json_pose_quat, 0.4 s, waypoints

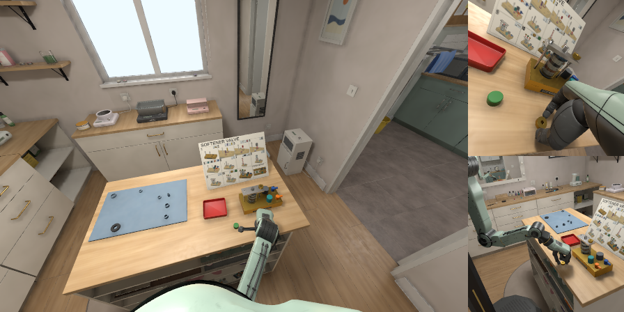R 332 -360 23, 0 0 -100, 70 -72 0, 15, tips 20 32 149, 21 78 150, 8 54 76, -14 51 67. Camera 67 -45 860, 63 -40 -67, -54 -84 -1
{"arm": {"position": [0.332, -0.360, 0.023], "rotation": [0.001, -0.927, -0.376, 0.001], "gripper": 0.015, "thumb": [0.020, 0.032, 0.149], "index": [0.021, 0.078, 0.150], "middle": [0.008, 0.054, 0.076], "ring": [-0.014, 0.051, 0.067]}}

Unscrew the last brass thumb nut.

{"arm": {"position": [0.375, -0.394, 0.146], "rotation": [0.001, -0.877, -0.480, 0.000], "gripper": 0.028, "thumb": [0.020, 0.023, 0.149], "index": [0.020, 0.088, 0.150], "middle": [0.008, 0.053, 0.089], "ring": [-0.013, 0.048, 0.079]}}
